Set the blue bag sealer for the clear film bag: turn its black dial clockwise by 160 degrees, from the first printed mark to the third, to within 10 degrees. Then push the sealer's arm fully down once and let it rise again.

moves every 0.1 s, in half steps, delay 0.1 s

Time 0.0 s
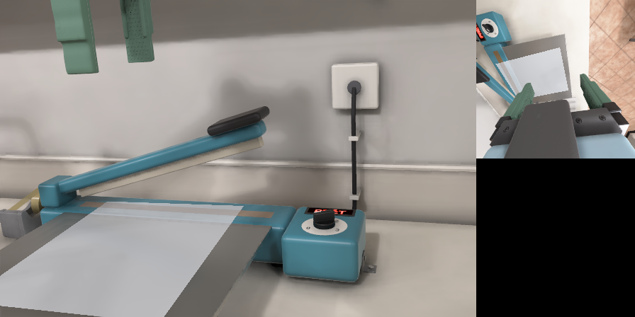C515 R472505373500600500467500406094

hold
R505504504500492500500
R510510509501482498500
R523522519501460496500
R539536530504436495460
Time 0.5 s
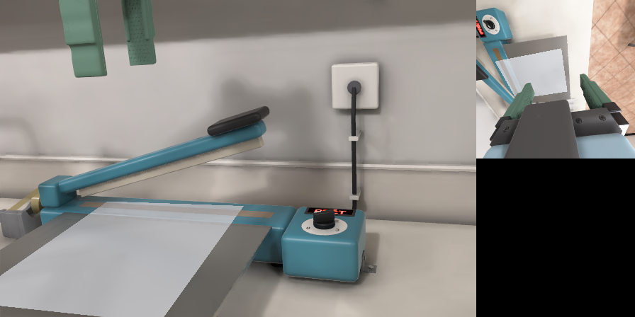C515 R473506375501600500475500403094

R553548539502416492460
R563554541502404492460
R567556543501398490466
R569556543500394487500
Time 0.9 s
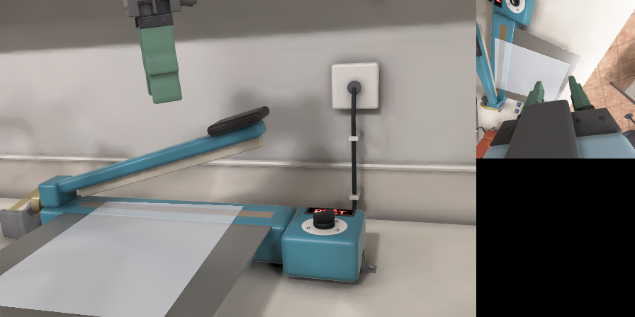C515 R484516382504600503532502405044

R569556543498396487500
R571556542496394486500
R571556542496396484500
R569556543494396484500
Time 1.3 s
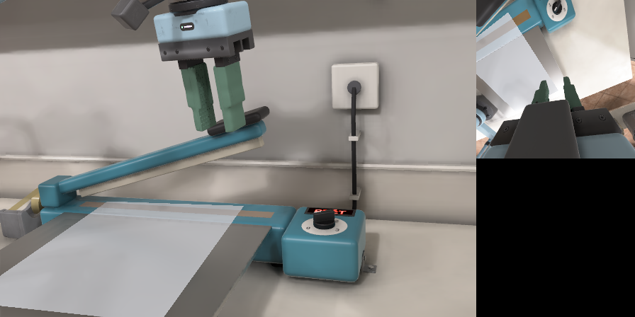C515 R498527391510599507587495450032

R568556545492396483500
R565552548491398483500
R564554552491396483500
R563554556489396480500
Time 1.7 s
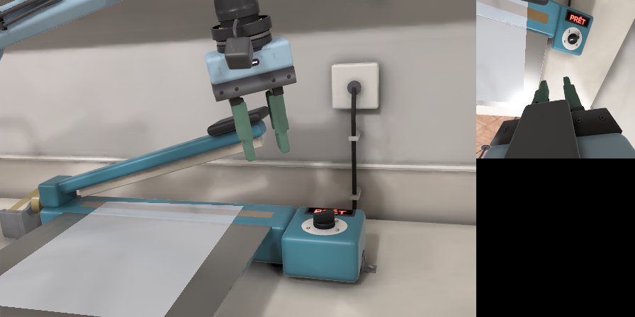C515 R511538400515598511597484519032

R556554556487400480500
R552554557487402480500
R542554554487410481500
R533550545488426484500
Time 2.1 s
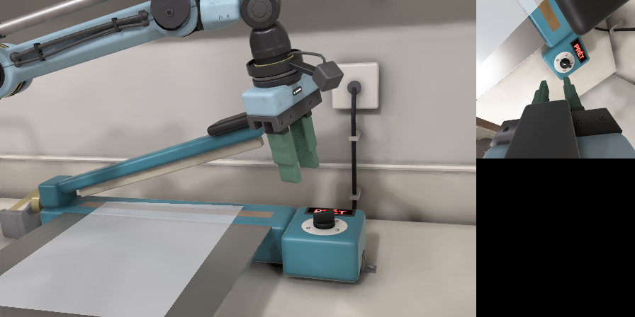C515 R522549411519597514561477576032

R524542532491446487500
R515532519494464492500
R506520508497480495500
hold
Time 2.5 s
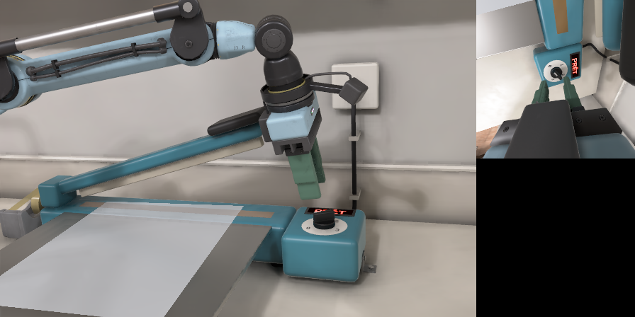C515 R526557417521596515529479593032

hold
hold
hold
R502500501
R506508502
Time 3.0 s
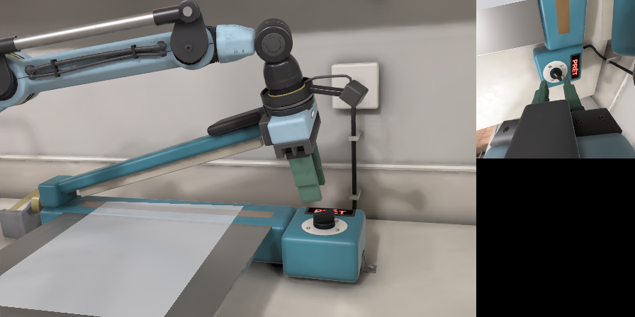C515 R526557417522596516527478594032

R509520505
R512532508501500498500
R516540509499500496500
R514540508
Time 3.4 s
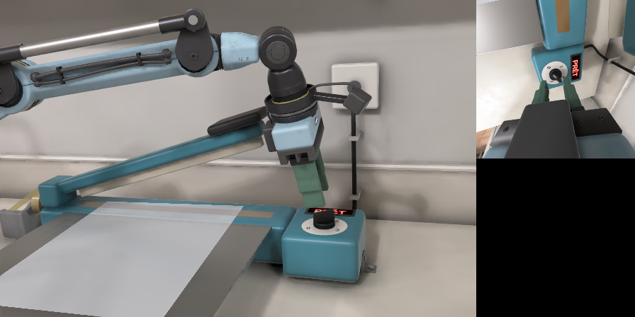C515 R527561418522596516527478594032

R511534505501500498468
R507522504500500500500
R505514504
hold
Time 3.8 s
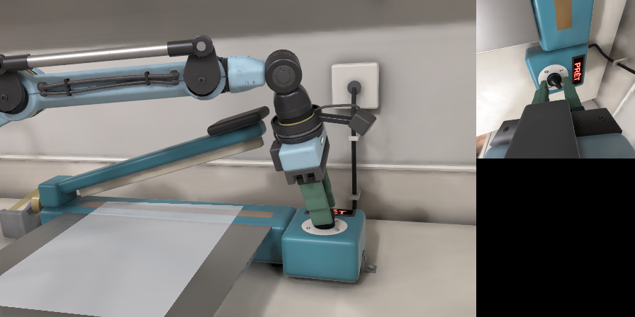C515 R530567419524596516527478594032

R500502500
hold
hold
hold
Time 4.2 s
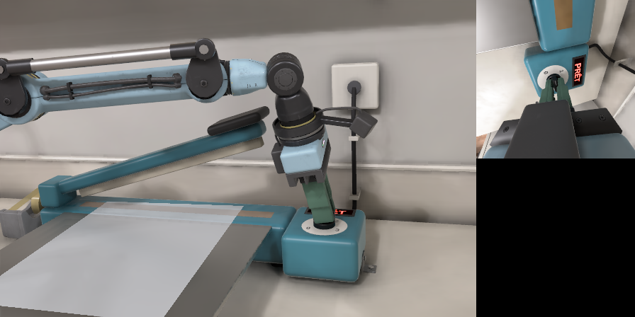C515 R530568419524596515527478594011

hold
R500502500506516502507
R500502500509534505500
R500502500518560509500
R500502500525582514500
